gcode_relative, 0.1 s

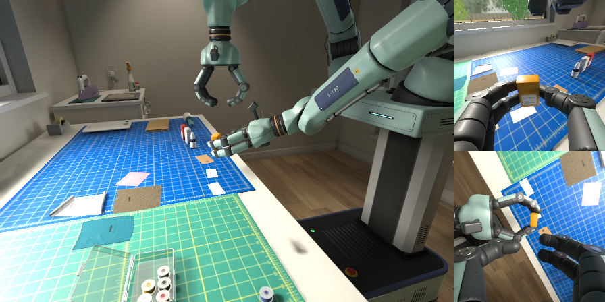R 673 15 209, 1 0 -100, 87 -50 0, 31, tips 0 -27 159, 15 26 160, -15 26 160. L 695 40 93, 81 -47 -35, -50 -87 0, 31, tips 0 26 176, 15 -27 178, -15 -27 178. Camera 858 729 344, -25 -90 -36, -96 28 -2

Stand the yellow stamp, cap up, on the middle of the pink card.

T1 G91 G1 X-5.3 Y-20.7 Z15.2 A0.0 B0.0 C0.0 S30.3
T2 G91 G1 X18.1 Y-2.5 Z-0.3 A-0.1 B-0.1 C1.0 S16.6
